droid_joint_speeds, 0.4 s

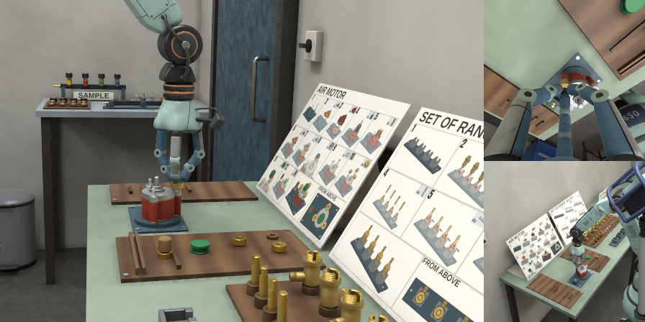R joints -4 16 118 -1 37 170, 402 29 90, 1 0 -100, -97 -25 -1, 8, tips 0 -12 146, 10 8 146, -9 7 146. Torso joints 277. Base. Camera 225 -1052 364, 27 94 -22, 96 -26 4

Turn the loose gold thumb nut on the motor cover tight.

[0.00, -0.03, -0.01, 0.01, 0.05, -1.04, 0.90, 0.000, 0.000, 0.000, -0.002, -0.003, 0.000, -0.004, -0.004, 0.000, 0.000, 0.000, 0.000, 0.000]
